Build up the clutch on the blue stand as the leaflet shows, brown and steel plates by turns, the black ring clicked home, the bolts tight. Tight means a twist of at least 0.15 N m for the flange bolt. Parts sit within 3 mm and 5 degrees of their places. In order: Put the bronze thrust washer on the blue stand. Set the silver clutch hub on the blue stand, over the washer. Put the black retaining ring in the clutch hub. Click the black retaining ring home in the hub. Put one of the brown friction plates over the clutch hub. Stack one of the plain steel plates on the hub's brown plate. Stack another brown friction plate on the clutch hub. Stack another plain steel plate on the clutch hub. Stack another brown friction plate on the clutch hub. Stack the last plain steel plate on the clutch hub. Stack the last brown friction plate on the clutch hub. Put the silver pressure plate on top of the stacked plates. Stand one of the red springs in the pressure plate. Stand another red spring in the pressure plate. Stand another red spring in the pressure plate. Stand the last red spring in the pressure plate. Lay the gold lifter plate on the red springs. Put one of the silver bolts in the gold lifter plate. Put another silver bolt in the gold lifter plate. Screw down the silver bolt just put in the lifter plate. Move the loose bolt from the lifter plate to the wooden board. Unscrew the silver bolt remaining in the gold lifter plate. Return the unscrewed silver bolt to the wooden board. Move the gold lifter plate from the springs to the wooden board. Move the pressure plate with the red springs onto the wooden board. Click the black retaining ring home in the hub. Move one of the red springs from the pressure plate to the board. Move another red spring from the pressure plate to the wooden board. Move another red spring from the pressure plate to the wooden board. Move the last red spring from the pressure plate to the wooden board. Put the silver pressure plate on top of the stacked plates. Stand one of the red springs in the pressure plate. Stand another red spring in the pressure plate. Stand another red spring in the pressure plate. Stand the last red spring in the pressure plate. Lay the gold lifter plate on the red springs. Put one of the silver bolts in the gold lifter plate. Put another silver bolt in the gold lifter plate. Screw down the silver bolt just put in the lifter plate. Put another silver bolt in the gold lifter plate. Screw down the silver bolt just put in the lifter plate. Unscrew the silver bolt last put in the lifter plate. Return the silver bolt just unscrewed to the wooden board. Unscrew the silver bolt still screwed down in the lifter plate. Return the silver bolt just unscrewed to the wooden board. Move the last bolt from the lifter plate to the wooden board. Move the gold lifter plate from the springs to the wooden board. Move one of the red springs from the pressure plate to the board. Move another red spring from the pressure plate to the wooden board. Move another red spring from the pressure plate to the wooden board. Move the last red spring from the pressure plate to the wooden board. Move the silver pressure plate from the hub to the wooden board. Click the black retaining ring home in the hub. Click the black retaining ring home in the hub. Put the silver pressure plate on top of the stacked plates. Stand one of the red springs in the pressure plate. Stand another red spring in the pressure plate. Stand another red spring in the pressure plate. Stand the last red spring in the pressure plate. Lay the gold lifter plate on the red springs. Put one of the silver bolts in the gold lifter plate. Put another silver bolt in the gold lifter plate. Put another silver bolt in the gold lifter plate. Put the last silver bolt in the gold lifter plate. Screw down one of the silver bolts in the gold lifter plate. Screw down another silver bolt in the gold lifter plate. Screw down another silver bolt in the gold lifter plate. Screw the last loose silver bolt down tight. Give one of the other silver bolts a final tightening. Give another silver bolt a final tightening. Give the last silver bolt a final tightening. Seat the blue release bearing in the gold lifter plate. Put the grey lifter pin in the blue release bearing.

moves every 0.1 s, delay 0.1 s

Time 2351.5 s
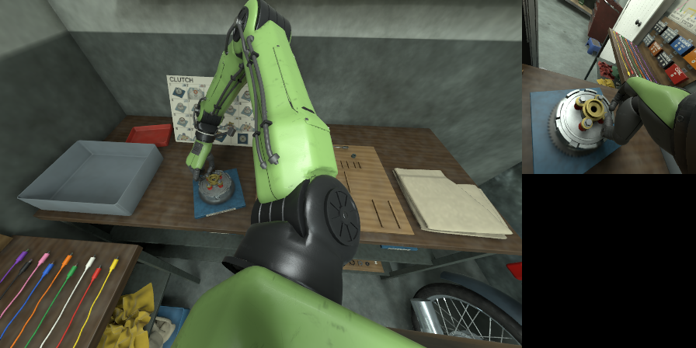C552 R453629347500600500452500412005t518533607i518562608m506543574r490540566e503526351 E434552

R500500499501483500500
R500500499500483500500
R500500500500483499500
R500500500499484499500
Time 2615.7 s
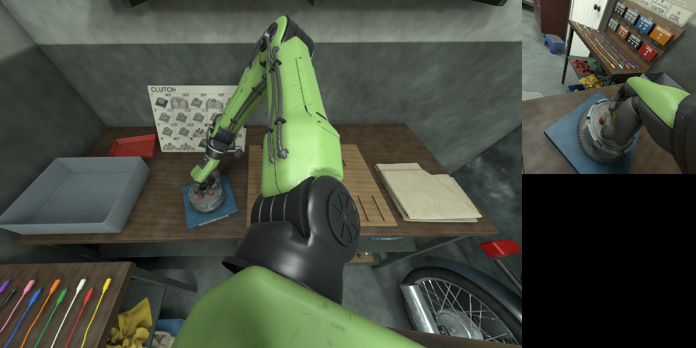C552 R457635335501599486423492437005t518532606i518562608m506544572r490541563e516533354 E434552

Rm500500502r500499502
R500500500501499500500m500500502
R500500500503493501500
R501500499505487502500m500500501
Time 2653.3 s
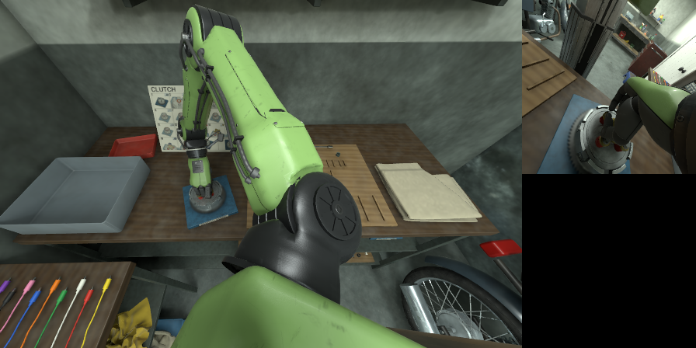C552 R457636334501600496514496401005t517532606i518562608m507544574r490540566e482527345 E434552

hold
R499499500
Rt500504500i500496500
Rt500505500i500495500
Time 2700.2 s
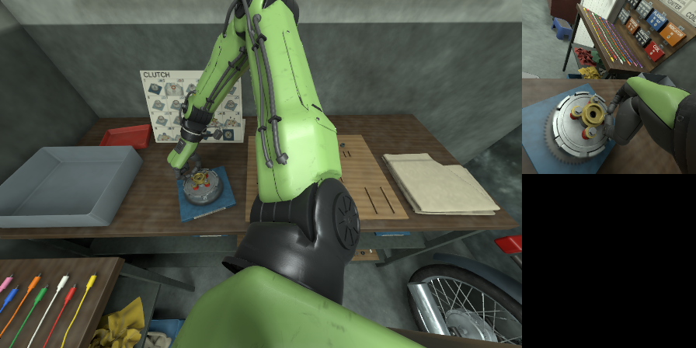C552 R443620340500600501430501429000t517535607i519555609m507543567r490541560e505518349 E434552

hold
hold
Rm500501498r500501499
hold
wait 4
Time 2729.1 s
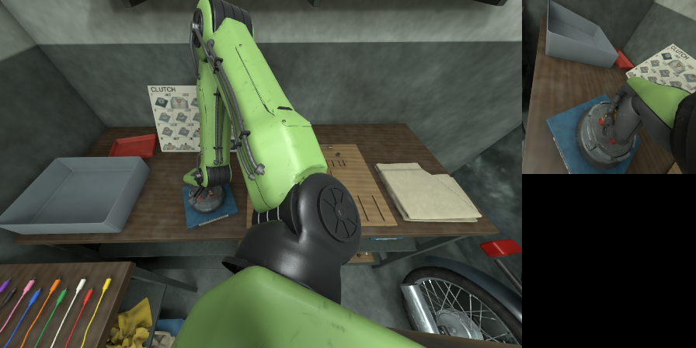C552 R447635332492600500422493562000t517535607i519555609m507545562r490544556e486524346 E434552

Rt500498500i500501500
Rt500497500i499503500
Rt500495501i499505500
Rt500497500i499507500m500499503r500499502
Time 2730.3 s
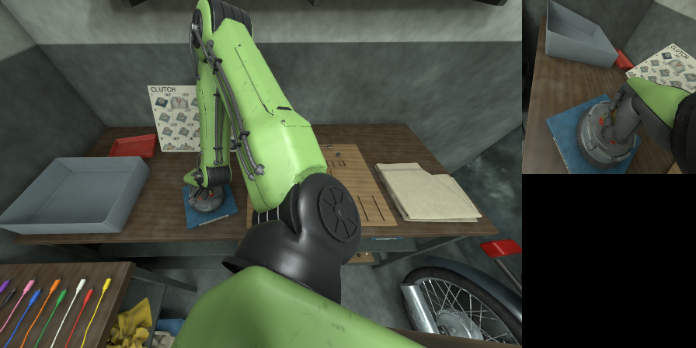C552 R447636332492600500422494563005t518532607i518562608m507544574r490541565e486524346 E434552

R500497500
R500491500e503491501
R500483500e501483500
R500478500e500478500
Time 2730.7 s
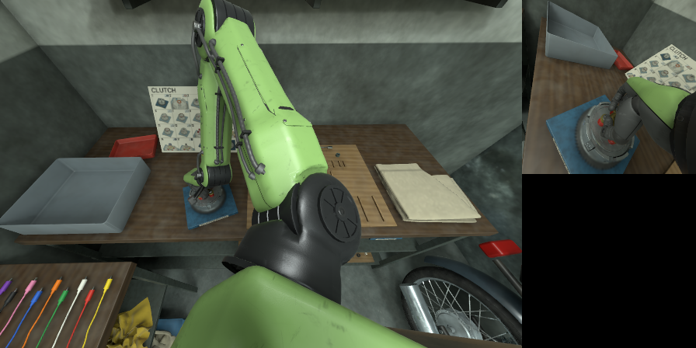C552 R447635332492600500422493562005t518532607i518562608m507544574r490541565e487526346 E434552

R499480500e499480500
R500487500e499486500
R500495500
hold
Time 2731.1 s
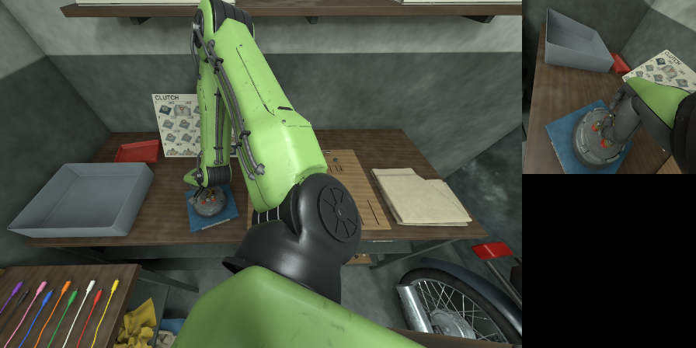C552 R447636332492600500422494563005t518532607i518562608m507544574r490541565e487525346 E434552

hold
hold
R503503507t500499500
R507506515500499499500
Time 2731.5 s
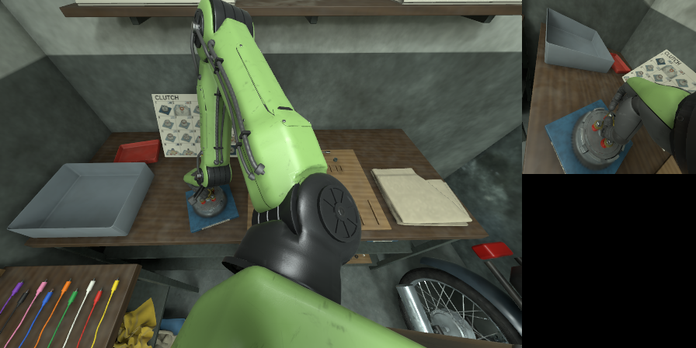C552 R447636332492600500422494562005t518532607i518562608m507544574r490541565e487525346 E434552

R511509521500499498500
R512510523501498498500
R510509519
R507508514501499499500
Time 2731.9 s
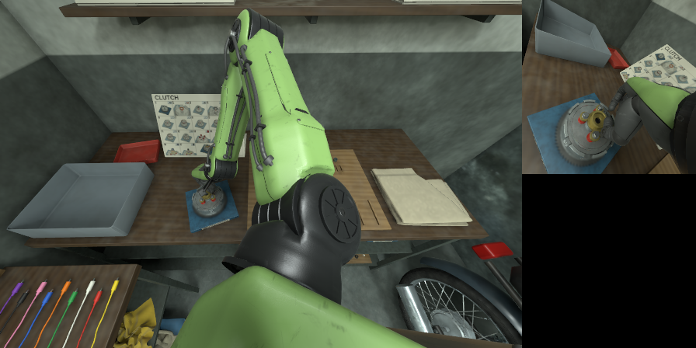C552 R452640341495600501421495561006t517532607i518562608m507544574r490541565e501530351 E434552

R505506509
R503504505
R502502502500500500500e504502501
hold
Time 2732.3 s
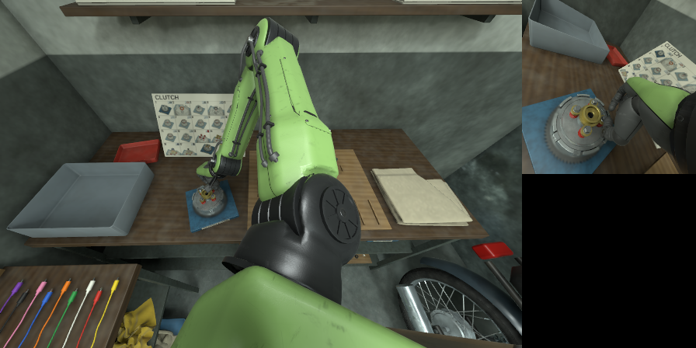C552 R454641345495600501420495560006t517532607i518562608m507544574r490541565e509533354 E434552

hold
hold
hold
hold
R500501499500500499500t500501500
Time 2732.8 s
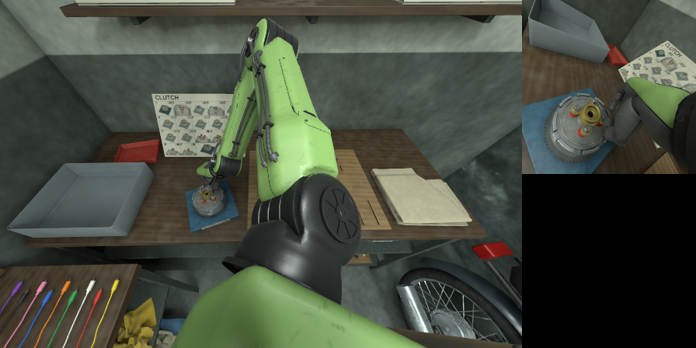C552 R454642345496600501420496560006t517532607i518562608m507544574r490541565e509533354 E434552

R499503499
R498503499
R498504499500501499500
R499504500499501499500
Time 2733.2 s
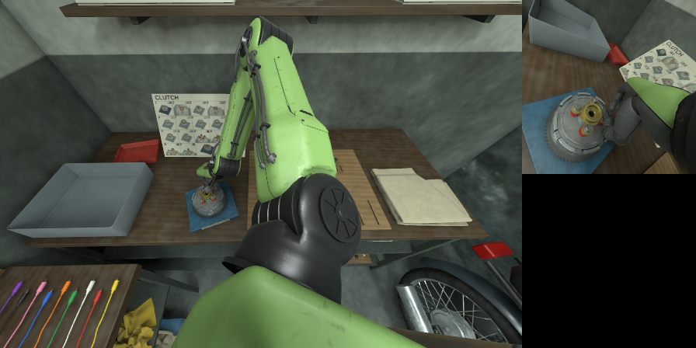C552 R454643345497600501420497560005t518532607i518562608m507544574r490541565e506533353 E434552

R500504500
R500503500500500499500
R500503500500500499500
hold
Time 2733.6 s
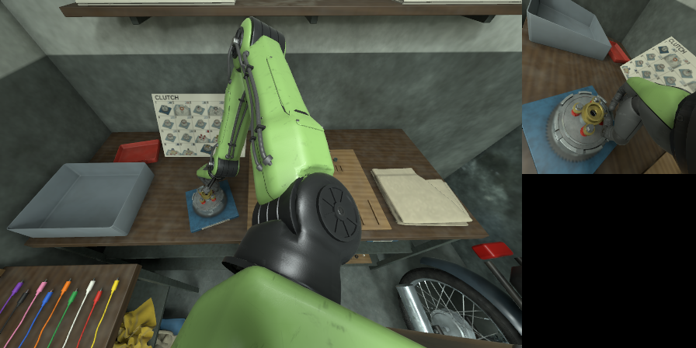C552 R454644344499600500421499561005t518532607i518562608m507544574r490541565e501532352 E434552

hold
hold
R501501500
Rt500504500i500495500
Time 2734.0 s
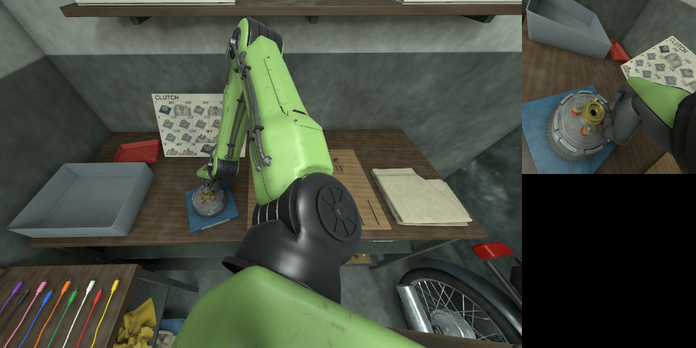C552 R454645345499600500421499561005t518532607i518562608m507544574r490541565e501532352 E434552

hold
Ri500494500
R500500499t500500499i501494500
Rt500497499i501494499
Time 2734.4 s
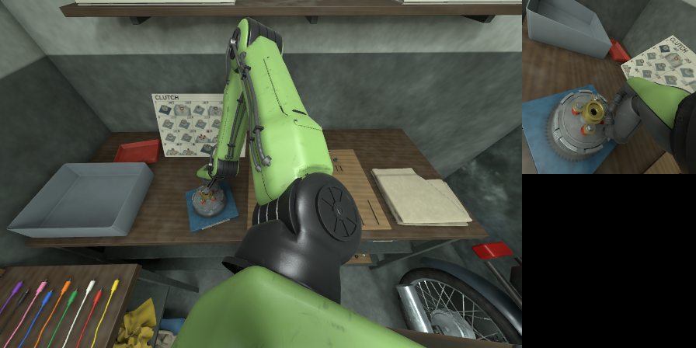C552 R454645345499600500421500561000t517535607i518557608m507544574r490541565e501533352 E434552

Rt501502498i501496497
R500501499500500500500t501504498m500500499r500500499
Rt501506498i501495497m500500497r500500498
Ri501493497r500500497
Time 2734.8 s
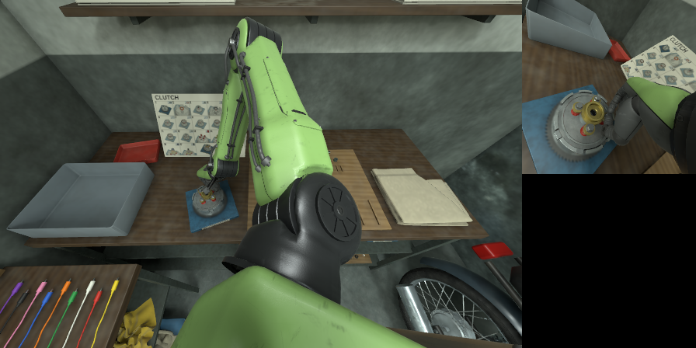C552 R454645344499600500421500562000t518535606i519555608m507544574r490541565e500533352 E434552

Rt500505497i501492496m500500497
Rt500506497r500500498
Rt501507496i502491495m500500498
hold
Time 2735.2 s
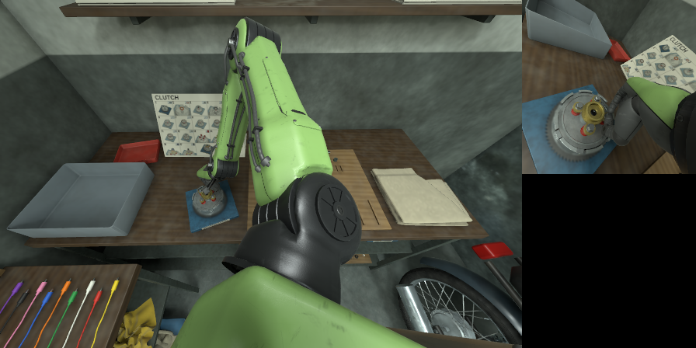C552 R454645345499600500421499562000t517535606i519555608m507544570r490541562e500533352 E434552

Rt501509496r500501499
Ri502490494m500500499
hold
Rt501510495i500489493r500500499
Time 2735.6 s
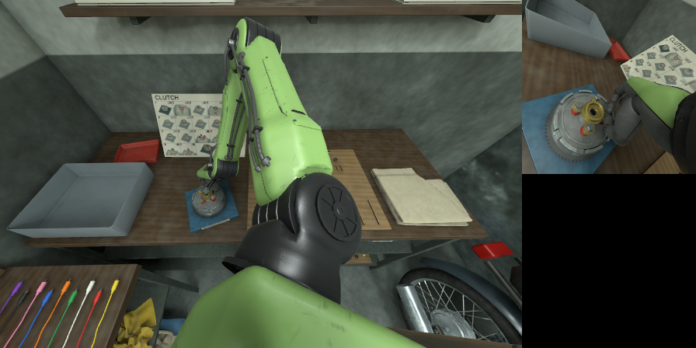C552 R454645345499600500421499562000t517535606i523554608m507544569r490542561e500533352 E434552

R500500499
Rt503512494m500500499
Rt504512493i499488492r500500499
hold
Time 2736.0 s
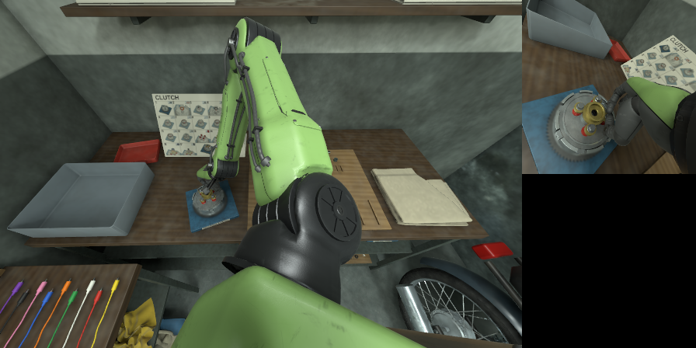C552 R454645344499600500421500562000t516535606i521555608m507544568r490541560e500532352 E434552

Rt505513492i501487491m500500499
hold
Rt505515491i502486490m500500499r500500499
hold
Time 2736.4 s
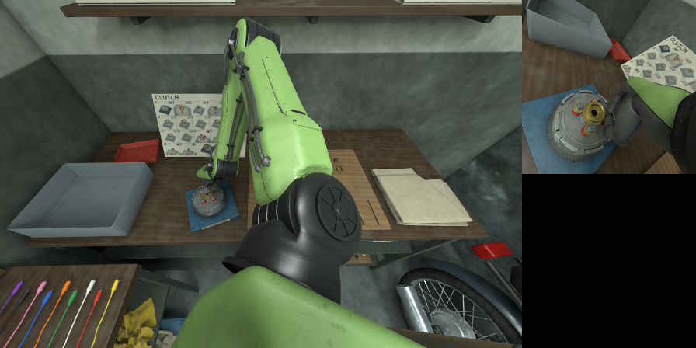C552 R454645344499600500421500561000t517535606i519555608m507544567r490541559e500532352 E434552

Rt504516490i503485490m500500499r500501499
hold
Rt504518489i504484489m500500499
hold
Rt504519488i503483488m500500499r500500499
hold
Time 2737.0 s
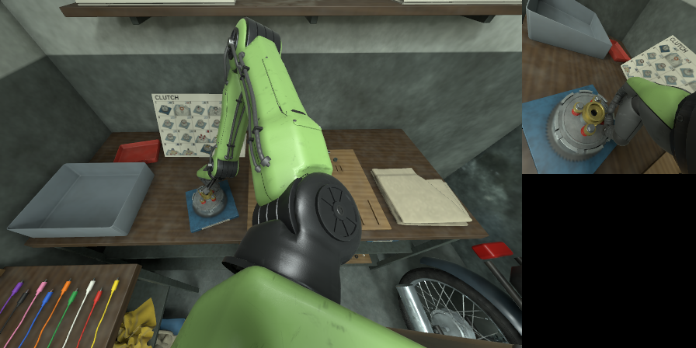C552 R454645344499600500421499562000t517535606i519555608m507544566r490542558e500532352 E434552

Rt504520487i504482487
hold
Rt504521486i504481486m500501499r500500499
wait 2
R500500500500502501500t505522485i505480485m500500499r500501499
R501500500501504501500
R501500500501505502500
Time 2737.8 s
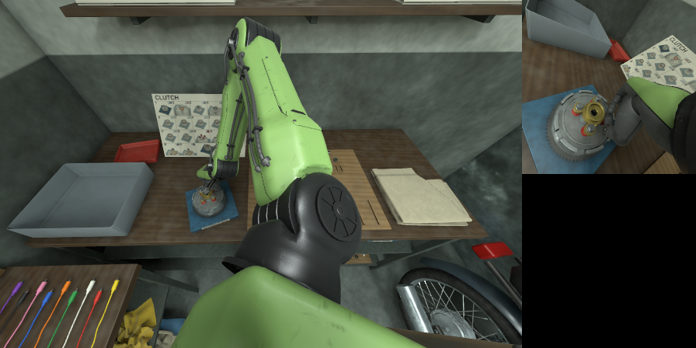C552 R454645345499600500422499562000t517535606i519555608m507545564r490543556e500533352 E434552

R500500500500505502500
R501500500500505502500
R501500500500505502500
R500500500500505502500
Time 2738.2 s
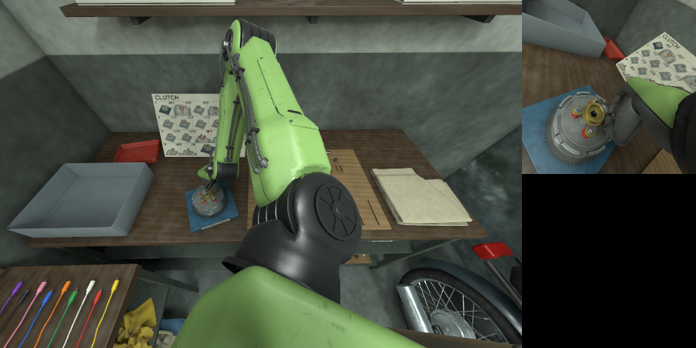C552 R454645345496600501427497568000t517535606i519555608m507545563r490543556e497533352 E434552

R500500500500505502500
R501500500500505502500
R501500500499505502500
R501500500499505503500
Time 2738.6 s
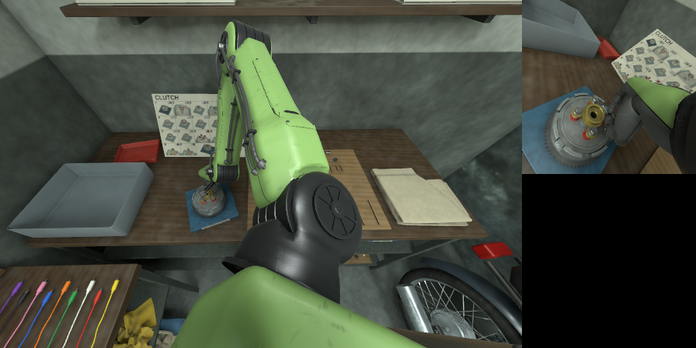C552 R454645345493600501432495573000t517535606i519555609m507545563r490543556e495533351 E434552

R501500500500506503500
R500500500500505503500
R500500500499505502500
R501500500499505503500
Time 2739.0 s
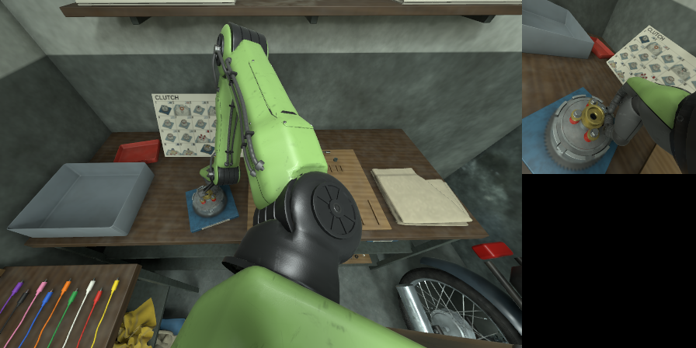C552 R454645345490599501438493578000t517535606i519555609m507545563r490543556e494534351 E434552

R501500500499505503500
R500501500499505502500
R501501500499504502500
hold
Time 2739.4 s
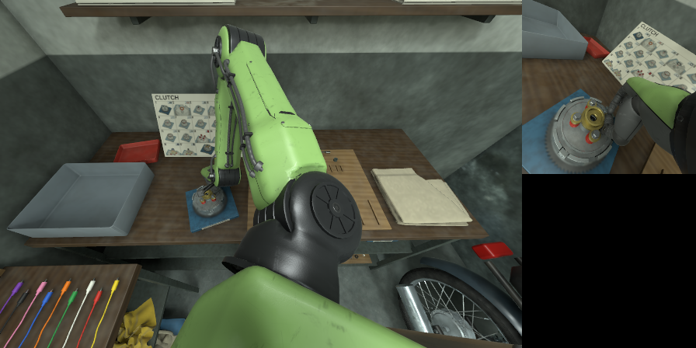C552 R454645345486599500444492582000t517535606i519555609m507545563r490543556e492534351 E434552

R500500500500501501500
hold
hold
hold
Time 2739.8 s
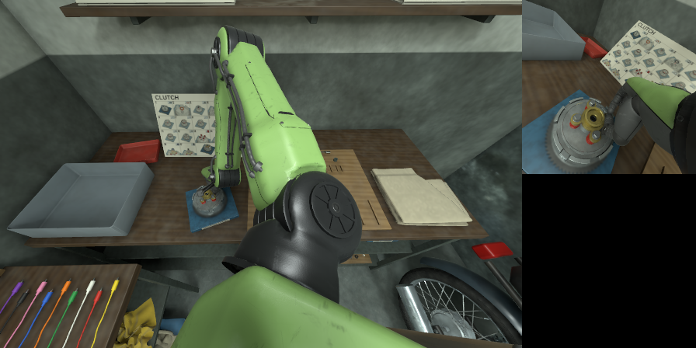C552 R454645345485599500446491584000t517535606i519555609m507545563r490543556e492535351 E434552

Rt502512493i502488493
Rt500499500i500499500
Rt499498500i499502500
R500501499500500500500t499497500i498503500
Rt500496500i499505500
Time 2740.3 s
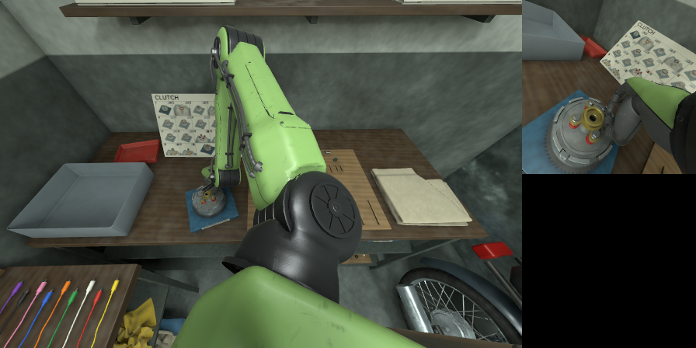C552 R454645345484599500446491584000t518535606i519555609m507545563r490543556e492535351 E434552

Ri499504500
Rt500499500i499505499m500500502r500499502
Ri499502499m500499505r500499505
Rt500501500m500500506r500497507
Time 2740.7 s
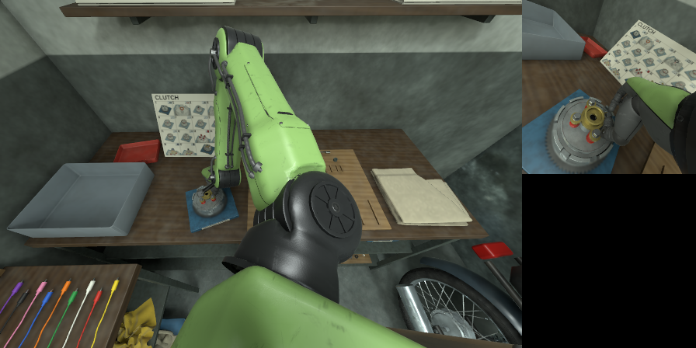C552 R454645344485599500446491584006t517531606i518561609m507545564r490543556e491535351 E434552

Rm499500506r500498507
Rm499500506
Rm500500502r500500503
Rm500500502
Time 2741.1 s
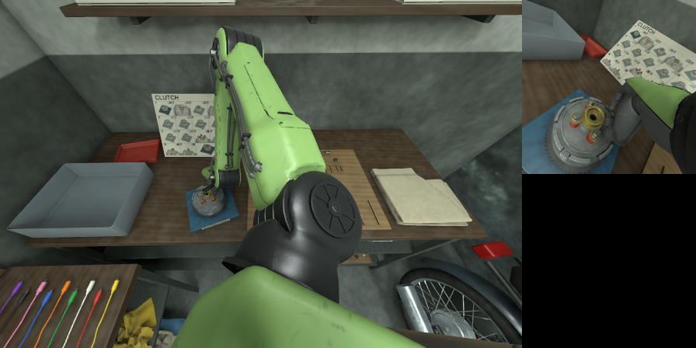C552 R454645344485599500446491584006t517532606i518562608m506544571r490540564e491535351 E434552

Rm500500502
Rm500500502
R499499500501497498500
R499499500502490495500m500500501
R499499500502486493500
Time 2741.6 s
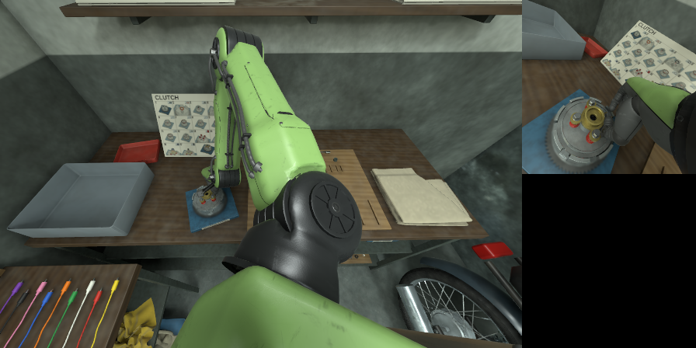C552 R454645344486599501444491583006t517532606i518562608m506544574r490540566e492534351 E434552

R499500500501485493500
R498500500500485493500
R498500500500485494500
R499499500500485495500
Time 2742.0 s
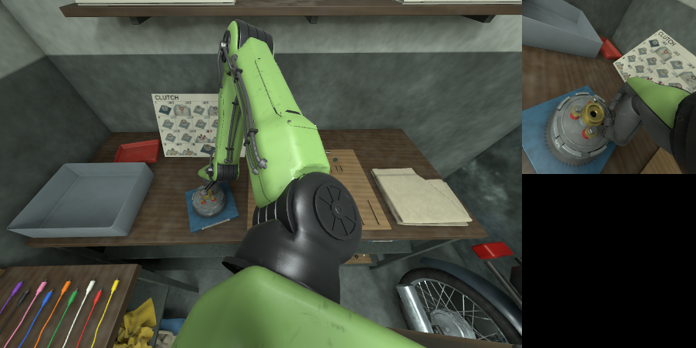C552 R454645344496600500427497568005t517532606i518562608m506544574r490540566e497533352 E434552

R499499499499484496500
R499499500498484496500
R499500500498485497500
R500500500498485498500
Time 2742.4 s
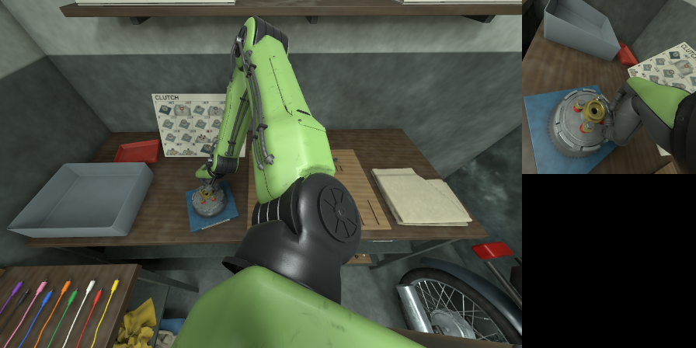C552 R453645344503600499413503549005t517532606i518562608m506544574r490540566e504532353 E434552

R499499500499484498500
R499499500499484498500
R500500499499485498500
R500500499500485498500
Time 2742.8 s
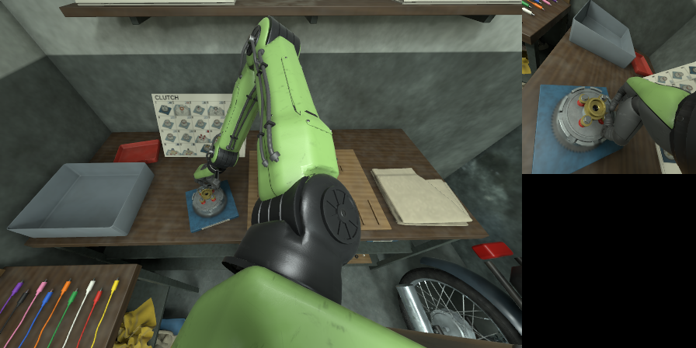C552 R453645344507600499404507527005t517532606i518562608m506544574r490540566e510533354 E434552

R499500499500485498500
R499499500500485498500
R499499499501485498500
R500500499501488498500
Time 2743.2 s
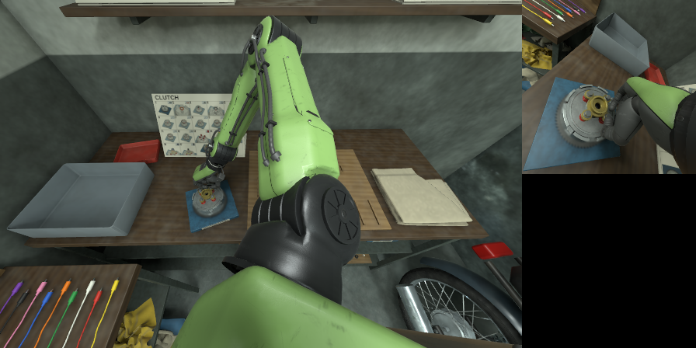C552 R453645344510600500401510505005t517532606i518562608m506544574r490540566e510532354 E434552

hold
R500500500500499500500
hold
hold
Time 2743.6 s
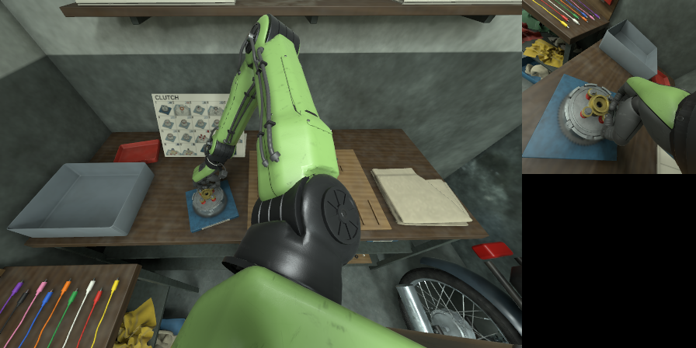C552 R453645344511599502401511494005t517532606i518562608m506544574r490540566e509532353 E434552

R500500500
R501500500t500504500i501496500
Ri501495500
Rt500504500i501495500
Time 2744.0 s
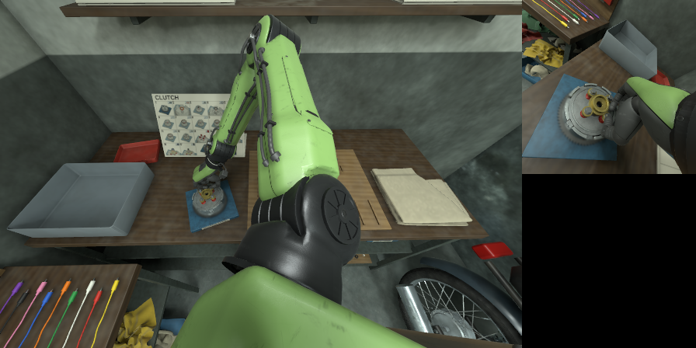C552 R454645344511599502401511494003t517534606i518560608m506544574r490540566e510532353 E434552

Rt500499501i500495500
Rt500497500i500495500
Ri500495500
Rt501503498i501496497
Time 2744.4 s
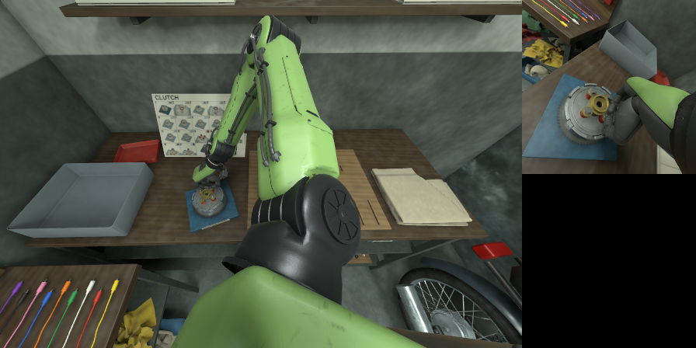C552 R453645344511599502401511494001t517534606i519555609m506544574r490540566e510532353 E434552

Rt502513494i503489492m500500497r500500498
Rt502521488i504483486r500500497
Rt502519489m500500497
Rt502520488i504482486m500500497r500500497
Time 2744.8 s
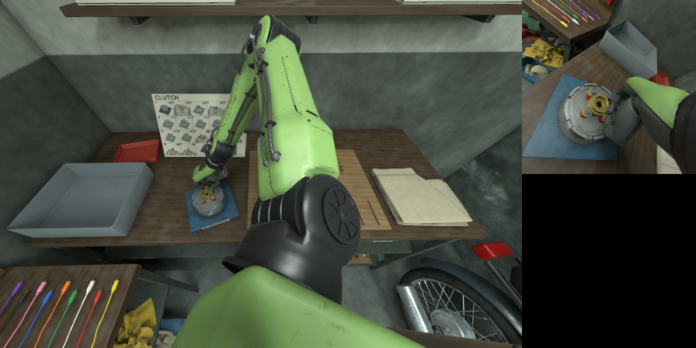C552 R453645344511599502401511494000t518535606i519555609m506544572r490540563e509532353 E434552

Rt503521486i505480484m500500497r500500497
Rm500500497
Rm500500497r500501497
Rm500500497
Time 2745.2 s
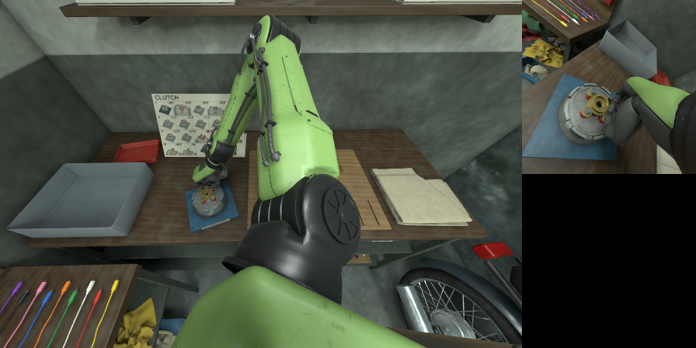C552 R453645344511599502401511494000t518535606i519555609m506544568r490540560e509532353 E434552

hold
Rm500500497r500501498
hold
hold
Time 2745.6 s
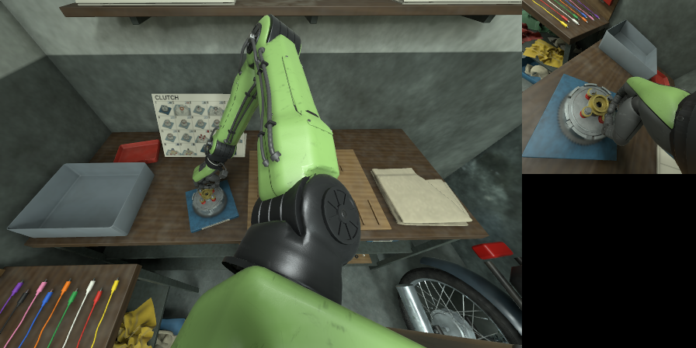C552 R453645344511599502401511494000t518535606i519555609m506544565r490542558e509532353 E434552

Rm500501498r500501498
hold
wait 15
R500500500500502501500
R500500500500505501500
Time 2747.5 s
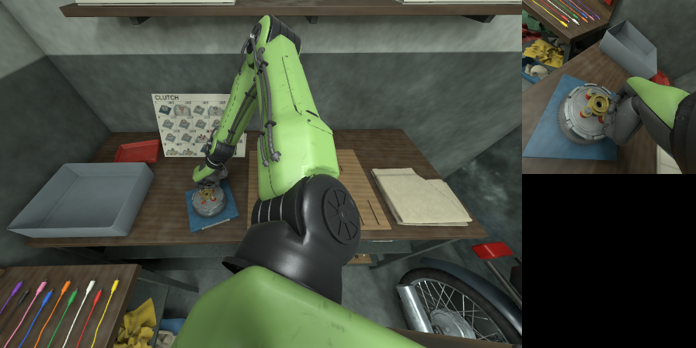C552 R453645344511599502401511494000t518535606i519555609m506545562r490543555e509532353 E434552

R500500500499506501500
R501500500499505501500
R500500500500505501500
R500500500500506501500
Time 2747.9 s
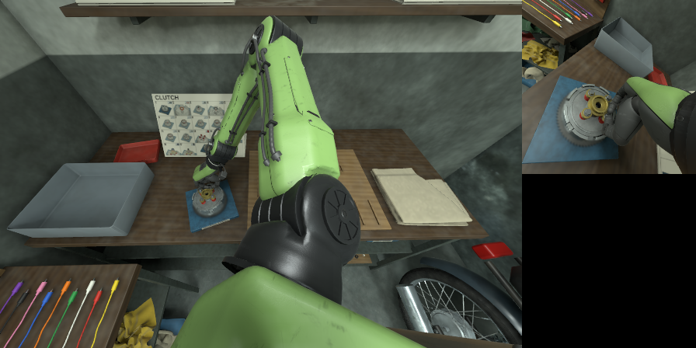C552 R454645344510600501400510501000t517535606i519555609m506545562r490543555e511533354 E434552

R500500500500505501500
R500500500500505501500
R500500500500505501500
R500500500500506501500
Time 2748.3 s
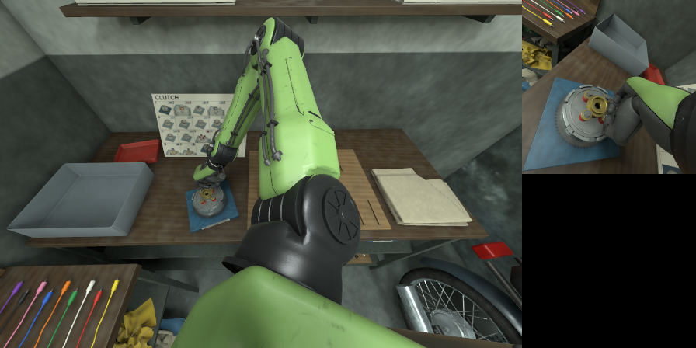C552 R453645344508600500401508509000t517535606i519555609m506545562r490543555e512533354 E434552

R500500500500506501500
R500500500500505500500
hold
R500500500500501500500
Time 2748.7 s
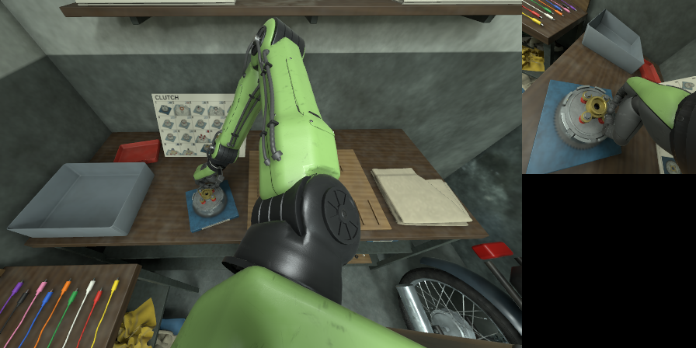C552 R453645344508600499402508517000t517535606i519555609m506545562r490543555e511533354 E434552

hold
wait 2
R500500500500502500500
R500500500500504501500
R501500500500504501500
